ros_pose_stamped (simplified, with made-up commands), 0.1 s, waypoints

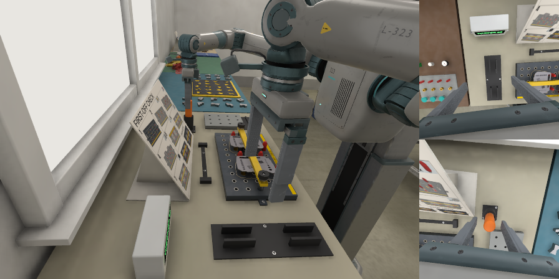R 650 -267 121, 0 0 -100, -7 -100 0, 70. L 498 384 227, 0 0 -100, 9 -100 0, 128. Base. Camera 641 722 485, -9 -87 -49, -100 7 6
right_pose: {position: {x: 0.6495, y: -0.2668, z: 0.1211}, orientation: {x: -0.999, y: 0.037, z: 0.002, w: 0.001}}
right_gripper: {position: 0.0697}
left_pose: {position: {x: 0.4985, y: 0.3844, z: 0.2273}, orientation: {x: -0.999, y: -0.043, z: 0.001, w: 0.001}}
left_gripper: {position: 0.1280}
base: {forward: 0.0000, left: 0.0000, turn_left: 0.000}

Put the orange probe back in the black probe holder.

right_pose: {position: {x: 0.6450, y: -0.2669, z: 0.1655}, orientation: {x: -0.999, y: 0.041, z: 0.000, w: -0.001}}
right_gripper: {position: 0.1097}
left_pose: {position: {x: 0.4985, y: 0.3850, z: 0.2269}, orientation: {x: -0.999, y: -0.039, z: 0.001, w: 0.000}}
base: {forward: -0.0002, left: 0.0002, turn_left: 0.000}
